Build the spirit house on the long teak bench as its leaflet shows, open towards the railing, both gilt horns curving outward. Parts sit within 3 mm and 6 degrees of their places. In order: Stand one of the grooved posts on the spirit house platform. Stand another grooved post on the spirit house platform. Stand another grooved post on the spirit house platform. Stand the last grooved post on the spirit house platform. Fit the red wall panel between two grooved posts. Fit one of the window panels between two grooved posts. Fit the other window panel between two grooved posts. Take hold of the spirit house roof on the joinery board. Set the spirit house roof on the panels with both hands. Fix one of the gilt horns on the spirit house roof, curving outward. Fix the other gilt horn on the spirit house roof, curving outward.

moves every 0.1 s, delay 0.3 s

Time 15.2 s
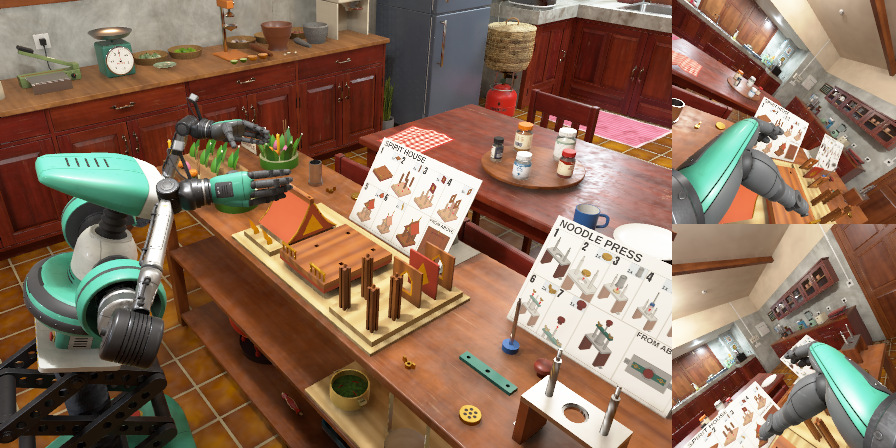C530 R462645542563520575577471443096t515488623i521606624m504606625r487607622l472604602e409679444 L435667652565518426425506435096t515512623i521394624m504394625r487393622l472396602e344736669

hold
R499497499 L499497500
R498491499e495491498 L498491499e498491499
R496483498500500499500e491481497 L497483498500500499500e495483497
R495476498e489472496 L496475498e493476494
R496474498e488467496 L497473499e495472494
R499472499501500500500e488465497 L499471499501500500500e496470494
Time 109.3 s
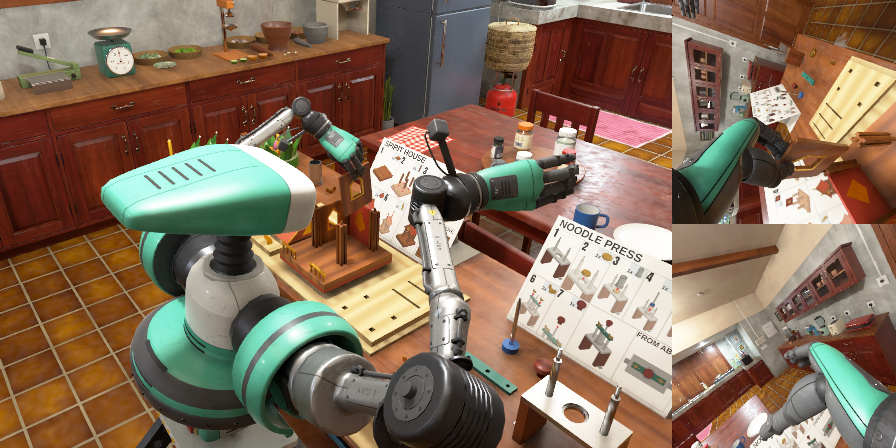C530 R581602462551521583585471455096t515488623i521606624m504606625r487607622l472604602e529620352 L512668594543584533439500579002t515462625i523445626m506446626r490457556l478458551e414663563

L502508497500503498500
L502507497
L501508498499501499500
L500508499
L497507498
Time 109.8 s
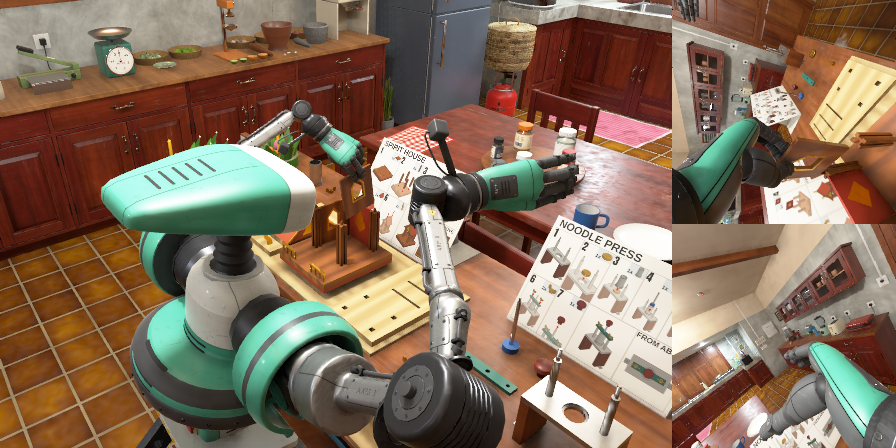C530 R581602462551521583585471455096t515488623i521606624m504606625r487607622l472604602e529620352 L513671593546583532441501581002t515462625i523445626m506446626r490457556l478458551e413664563

L496503497499501501500
L496501499499500502500
L497500502499500502500
L497501503
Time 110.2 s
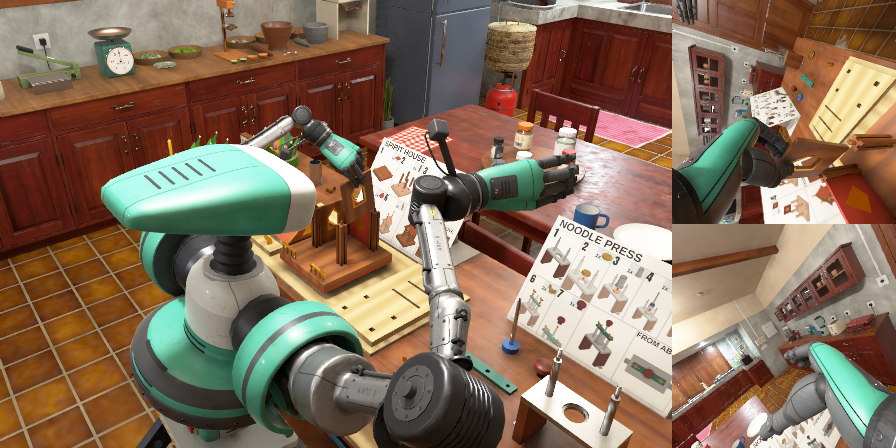C530 R581602462551521583585471455096t515488623i521606624m504606625r487607622l472604602e529620352 L512674592546583531441502581002t515462625i523445626m506446626r490457556l478458551e412664563

L497500504499500501500
L499501503498500503500
L501502502497500505500
L507504505495500507500
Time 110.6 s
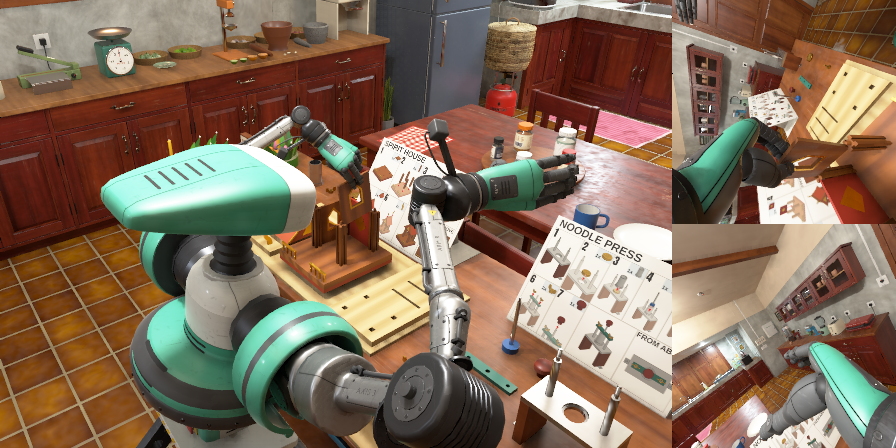C530 R581602462551521583585471455096t515488623i521606624m504606625r487607622l472604602e529620352 L511674593545584530442502581002t515462625i523445626m506446626r490457556l478458551e412664563

L510506508494500508500
L511505507495500506500
L508503505
L505500501
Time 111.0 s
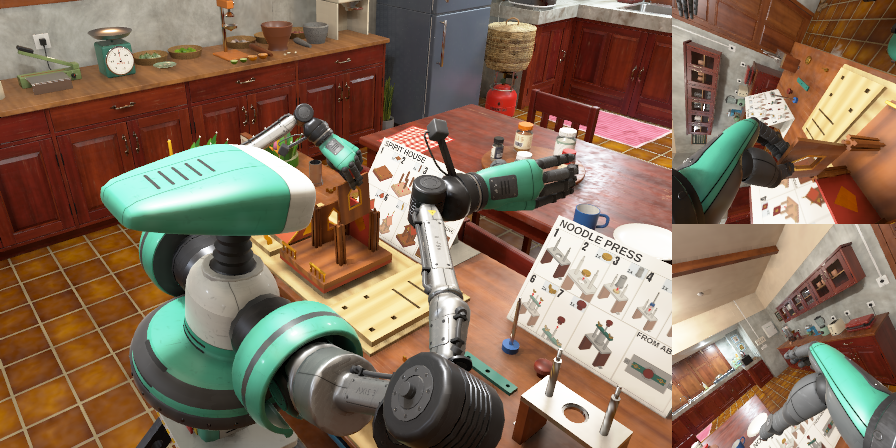C530 R581602462551521583585471455096t515488623i521606624m504606625r487607622l472604602e529620352 L512676595538589525442502581002t515462625i523445626m506446626r490457556l478458551e420664564

L503499498
L502500496
L502501497
L500502499
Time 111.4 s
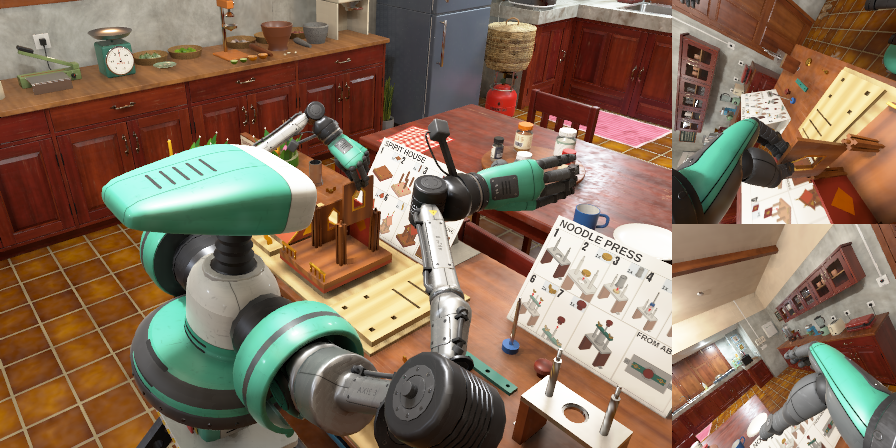C530 R581602462551521583585471455096t515488623i521606624m504606625r487607622l472604602e529620352 L515677596535591522442503581002t515462625i523445626m506446626r490457556l478458551e424664564

L499503501
L498502501
hold
hold
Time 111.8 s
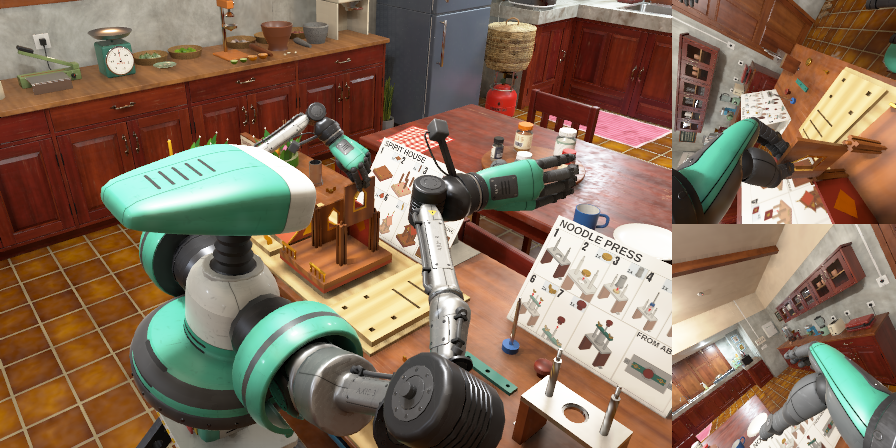C530 R581602462551521583585471455096t515488623i521606624m504606625r487607622l472604602e529620352 L515678595535591522441502581002t515462625i523445626m506446626r490457556l478458551e424665564

hold
hold
L500508500
L500517500
L500526500
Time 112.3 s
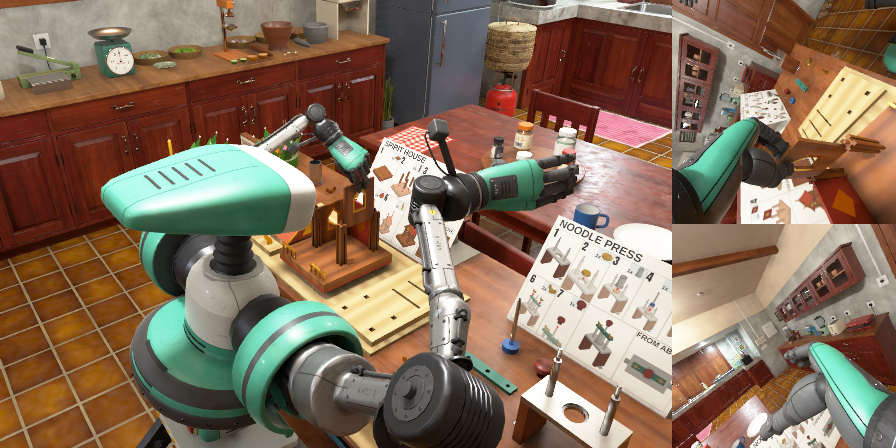C530 R581602462551521583585471455096t515488623i521606624m504606625r487607622l472604602e529620352 L515678595535591522442503581002t515462625i523445626m506446626r490457556l478458551e424665564

L499529500e491506499
L500532500
L500532500
L500531500
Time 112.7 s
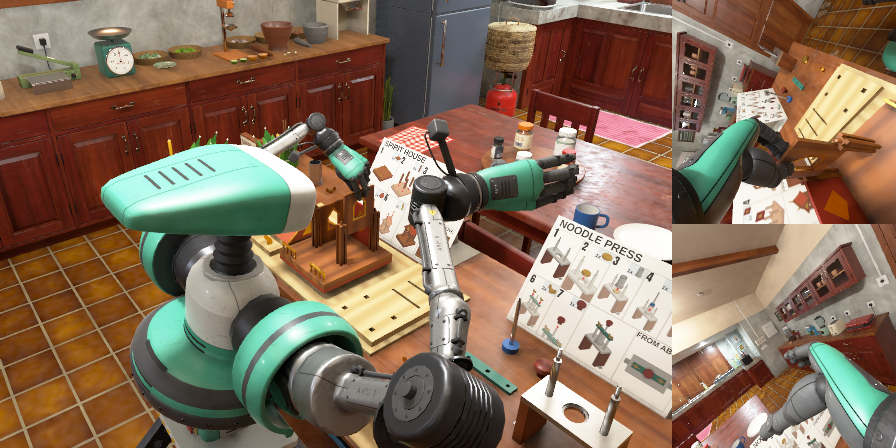C530 R581602462551521583585471455096t515488623i521606624m504606625r487607622l472604602e529620352 L515686596535591522441503581002t515462625i523445626m506446626r490457556l478458551e422667564

L500529500
L500523499
L500517499t500491497m500505497
L500511500
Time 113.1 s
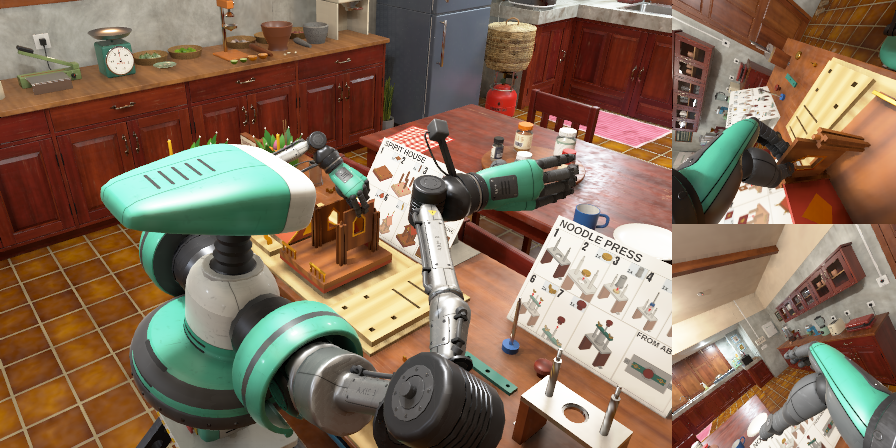C530 R581602462551521583585471455096t515488623i521606624m504606625r487607622l472604602e529620352 L515701596535591522441503581002t515462625i523445626m506446626r490457556l478458551e419671563

L500508500
L500504500
hold
hold
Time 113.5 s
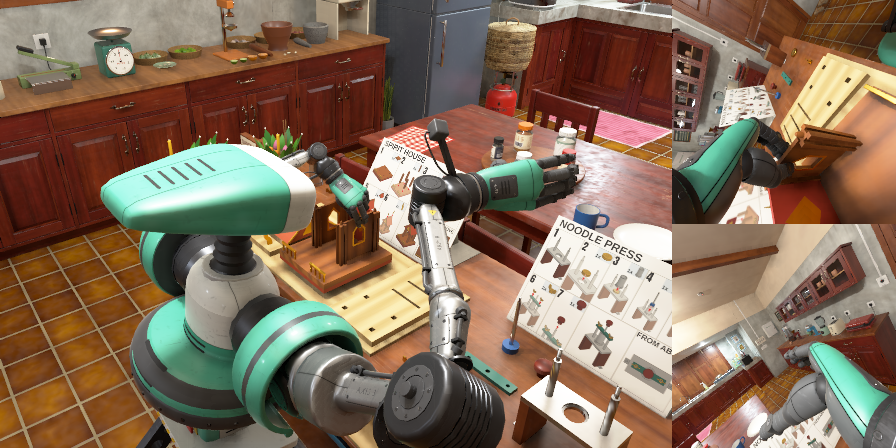C530 R581602462551521583585471455096t515488623i521606624m504606625r487607622l472604602e529620352 L515706596535591522441503581002t515462625i523445626m506446626r490457556l478458551e418673562

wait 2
L500499499500500501500t500496499i500502500m500503499
Lt499500500i500501500m500501500
L500500500t500501500i500499500m500499500
Lt500501500i500498500m500498500
Lt500502500i500497500m500497500
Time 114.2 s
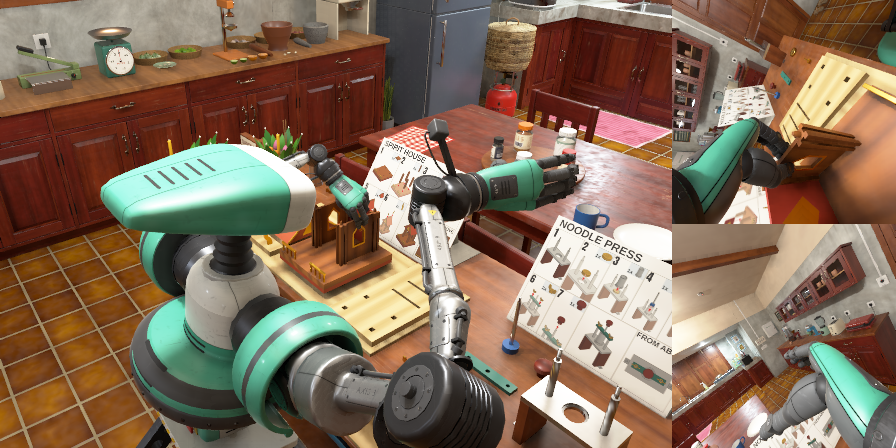C530 R581602462551521583585471455096t515488623i521606624m504606625r487607622l472604602e529620352 L515707595534591522441502581002t515463625i523445626m507446626r490457556l478458551e418673562

Lt500503500i500497500m500497500
Lt500508500i500492500m500491500r500502503l500501503
Lt500508499i500490499m500490499r500503504
Lr500502506l501502506
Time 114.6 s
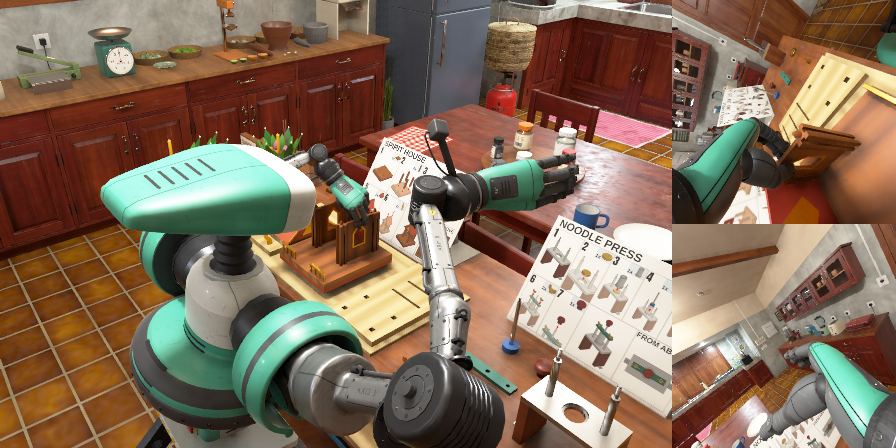C530 R581602462551521583585471455096t515488623i521606624m504606625r487607622l472604602e529620352 L515707596534591522441502581008t515465625i524443626m507443626r490457556l478458551e418673562

Lt500503500i500496500l500501504
Ll500500503
Lr500500502l500500502
L499495499r500500502
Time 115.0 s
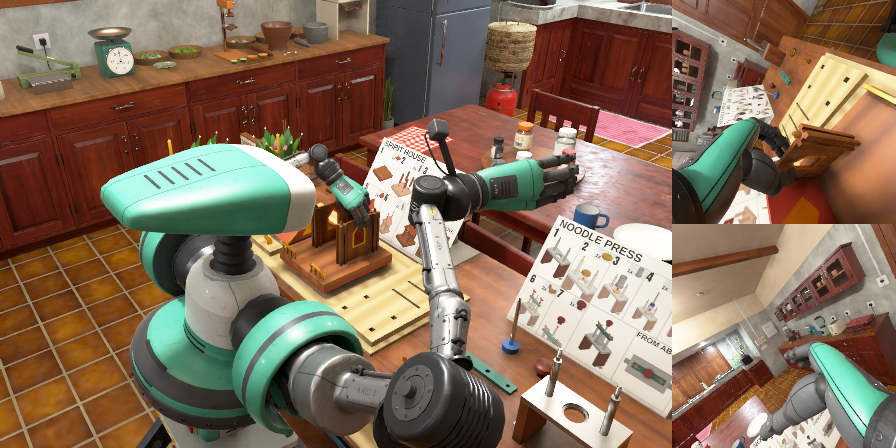C530 R581602462551521583585471455096t515488623i521606624m504606625r487607622l472604602e529620352 L515707595534591522441502581025t515473624i524433625m507433625r490460561l478460556e418673562

L499487499r500500502
L498476498r500500502l501500501
L497467497
L496462497
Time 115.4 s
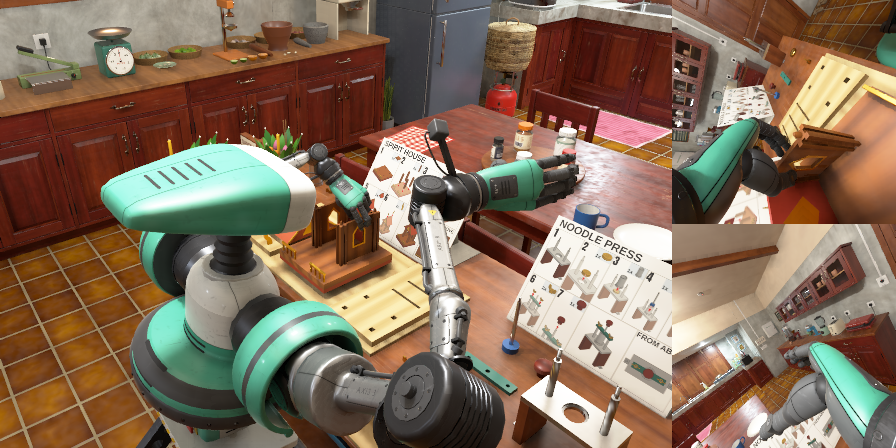C530 R581602462551521583585471455096t515488623i521606624m504606625r487607622l472604602e529620352 L515705595534591522441502581027t515474625i524432626m507432625r490460565l478461558e418672562

L497463498l500500501e501487502
L498469498
L498478499
L499487499
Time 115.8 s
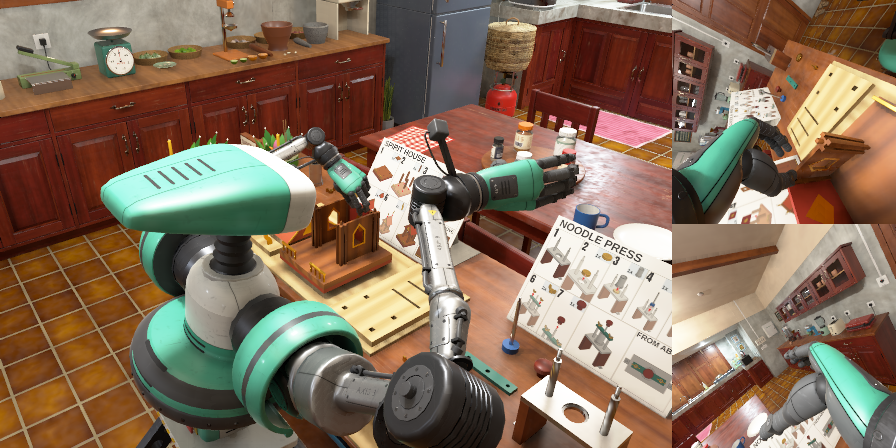C530 R581602462551521583585471455096t515488623i521606624m504606625r487607622l472604602e529620352 L514691594534591522441502581027t515474625i524432626m507432625r490460566l479461559e418668563

L499494499
hold
hold
hold
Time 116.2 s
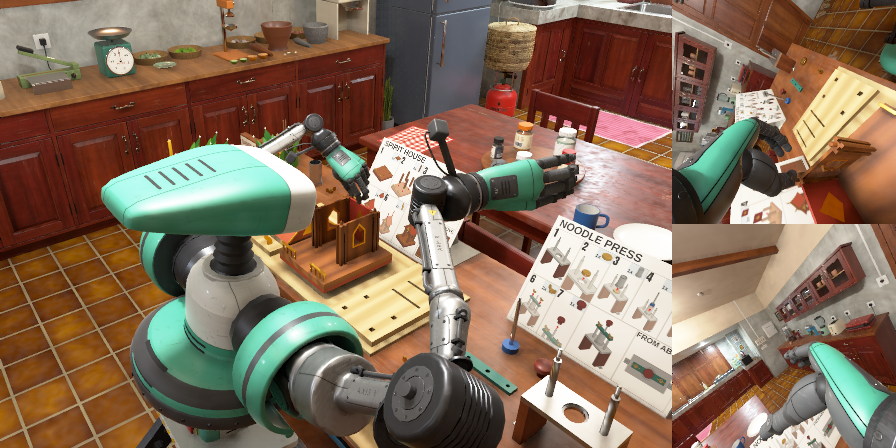C530 R581602462551521583585471455096t515488623i521606624m504606625r487607622l472604602e529620352 L513684594534591522441502581027t515474625i524432626m507432625r490460566l479461560e419666564

Lt500501500i500498500m500501500
Lt500509501i499489502m499508496
Lt500522502i497475502m498521477
Lt501530500i496469499m499522461
Lt501528497i496477497m499512461
Li496486496m501503475
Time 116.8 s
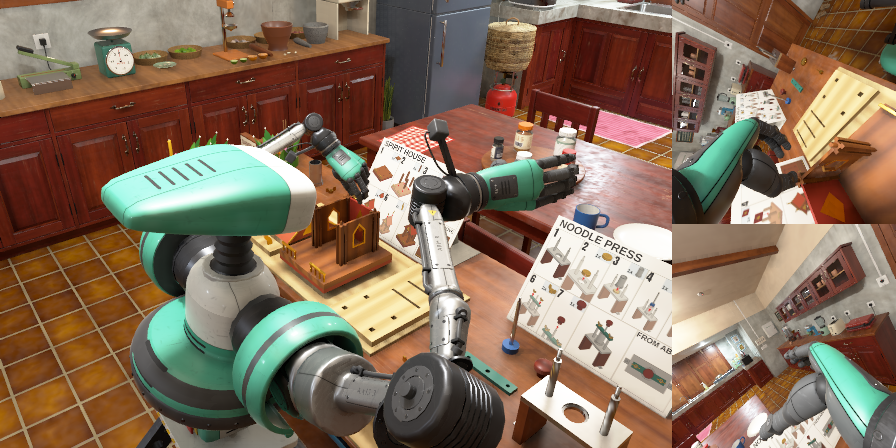C530 R581602462551521583585471455096t515488623i521606624m504606625r487607622l472604602e529620352 L513684594534591522441502581037t514484626i523419628m507444617r490460566l479461560e419666564

Lt500508498i495495498m501501491
Lt500503499m501500495
hold
R499497500 L500497500
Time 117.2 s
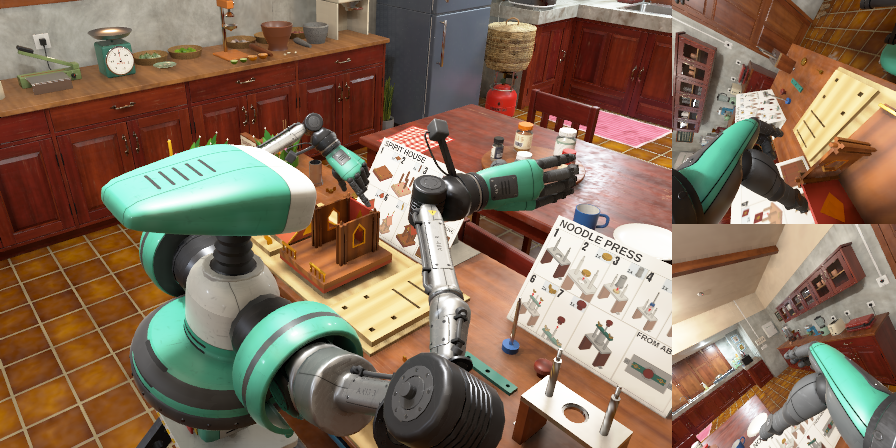C530 R581602462551521583585471455096t515488623i521606624m504606625r487607622l472604602e529620352 L513684594534591522441502581070t515511623i517395624m506457577r490460566l479461560e419666564

R499491499e499493499 L500491500e503500498
R498483498e498484498 L499483500500500499500e506496496
R498476498e497476498 L499476500e507490495
R498472499e496473500 L499471499e510487495
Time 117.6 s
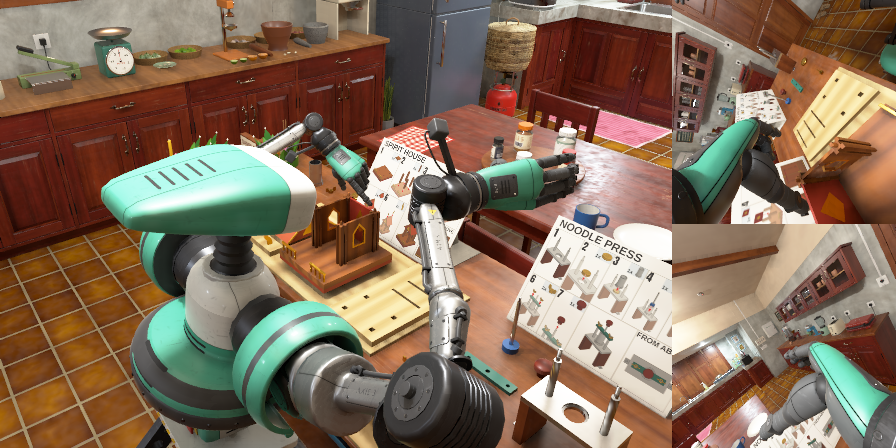C530 R581601462551521583585471455096t515488623i521606624m504606625r487607622l472604602e529620352 L513684594534591522441502581072t515512623i515395624m506456574r490460566l479461560e419666564

R499475500e497475500 L499474499e509486496
R500478500e497476499 L500479500e506485496
R501481500e497477499 L501481501e505484496
R501481500e498477500 L501480500e506484496
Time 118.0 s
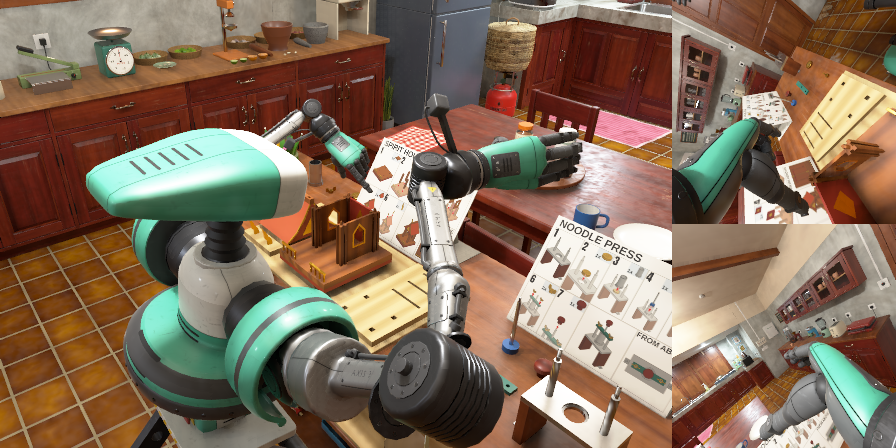C530 R580591461551520583584471455096t515488623i521606624m504606625r487607622l472604602e527612351 L513673594535591522442503581072t515512623i515395624m506456574r490460566l479461560e422663562

R501480500e499477500 L500480500e505484496
R500479500e499476500 L500480500e505483496
R500479501e499476500 L500480501e505482496
R501480501e499477500 L500480500e506483496
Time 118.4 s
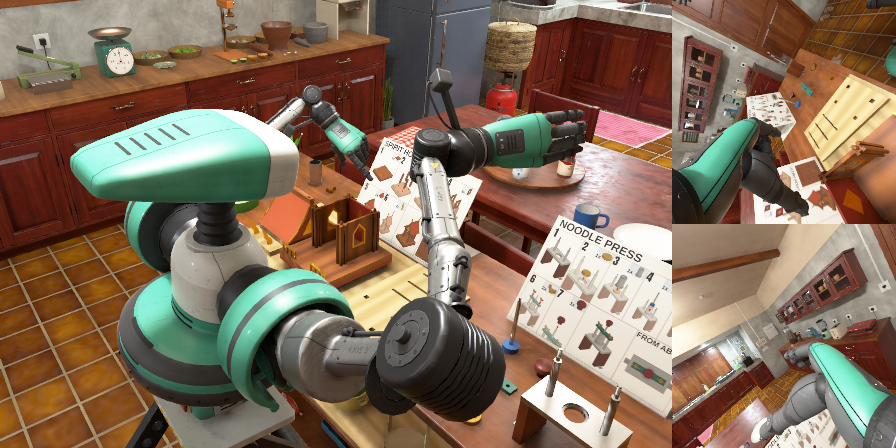C530 R580582462551521583585471455096t515488623i521606624m504606625r487607622l472604602e526600351 L513664594535591522442503581072t515512623i515395624m506456574r490460566l479461560e426655560

R501483501e500478500 L500482500e506485495
R501488501e501481499 L501488500e505488495
Re502489500 L501495501500499501500e505494496
R501500500
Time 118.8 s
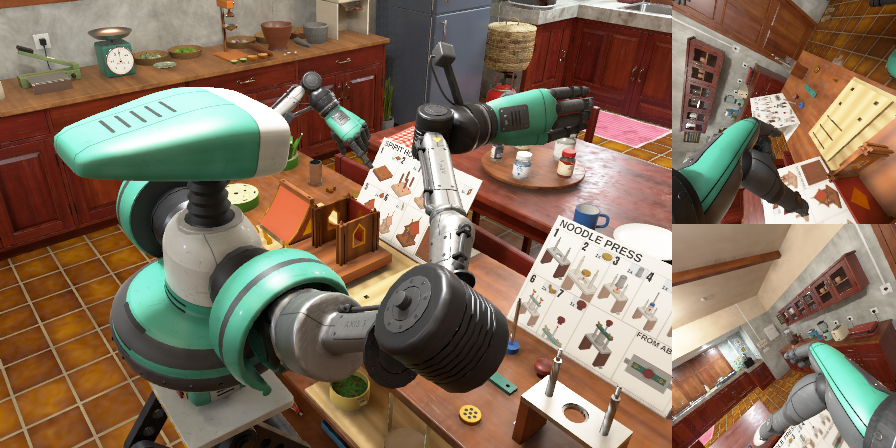C530 R581574462551521583585471455096t515488623i521606624m504606625r487607622l472604602e526592351 L513656594535591522442503581072t515512623i515395624m506456574r490460566l479461560e427649559

hold
hold
hold
hold
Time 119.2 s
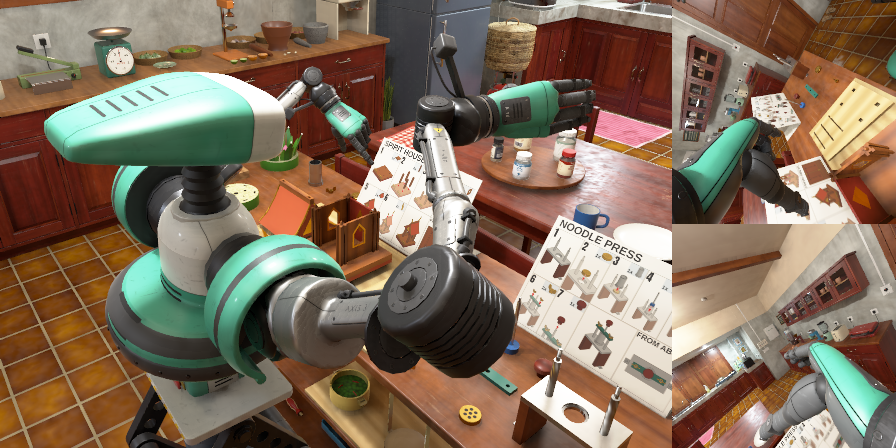C530 R581573462551521583585471455096t515488623i521606624m504606625r487607622l472604602e526587351 L513655594534592522441502581072t515512623i515395624m506456574r490460566l479461560e429646557

B505508504
B513521511
B521535519
B525543523
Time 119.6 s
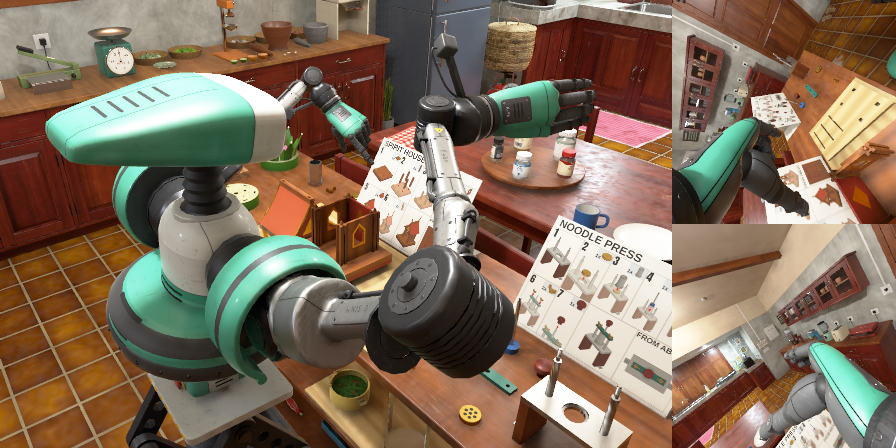C530 R581572462551520583585471455096t515488623i521606624m504606625r487607622l472604602e526587353 L513654594534591523441502580072t515512623i515395624m506456574r490460566l479461560e429646558

L498505510 B527546524
B524541521
B518529516
B509514508
